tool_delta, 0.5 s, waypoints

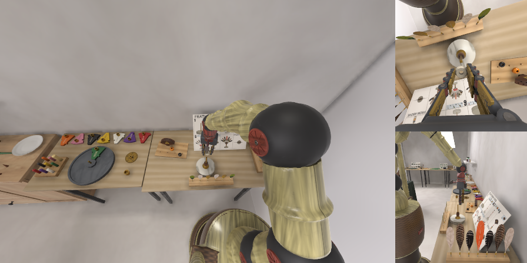R 65 743 417, 0 100 0, -98 0 18, 31. Base. Camera 938, 0 79 62, 100 0 0

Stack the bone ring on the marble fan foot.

R527500506500500500491 B500500500
